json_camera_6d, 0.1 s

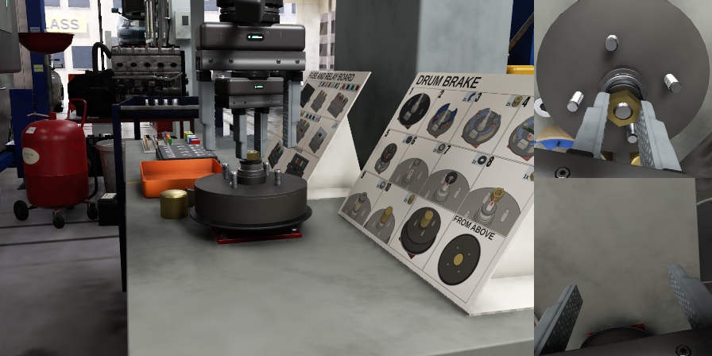R -19 -44 579, -1 98 21, -96 5 -26, 80. L -28 -46 880, -1 98 21, -82 12 -57, 26. Camera 274, 0 -98 -21
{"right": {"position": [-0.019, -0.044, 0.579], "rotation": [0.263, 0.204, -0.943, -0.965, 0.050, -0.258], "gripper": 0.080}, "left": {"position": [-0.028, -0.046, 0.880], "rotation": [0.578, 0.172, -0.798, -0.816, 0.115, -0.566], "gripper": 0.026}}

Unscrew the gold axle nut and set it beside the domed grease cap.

{"right": {"position": [-0.019, -0.044, 0.578], "rotation": [0.263, 0.205, -0.943, -0.965, 0.050, -0.258], "gripper": 0.080}, "left": {"position": [-0.026, -0.046, 0.879], "rotation": [0.932, 0.078, -0.353, -0.362, 0.190, -0.913], "gripper": 0.000}}
